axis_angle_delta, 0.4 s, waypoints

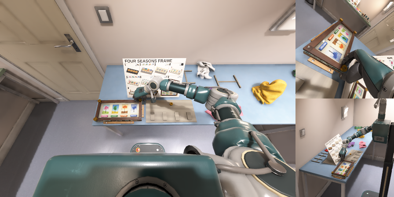R 454 53 832, 1 0 -100, 0 100 0, 29, tips 14 24 124, 23 69 125, 6 69 124, -10 41 66, -22 39 60. Base. Head 0 62. Camera 118 -3 1495, 47 0 -88, 0 -100 0

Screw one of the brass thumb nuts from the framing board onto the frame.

position: 0.2 -0.1 -0.1; rotation: 0.00 0.00 1.00 43.7; gripper: 3.0; thumb: 0.0 0.0 0.0; index: 0.0 0.0 0.0; middle: 0.0 0.0 0.1; ring: 0.0 0.0 0.0; little: 0.0 0.0 0.0
base: 0.0 0.0 0.0
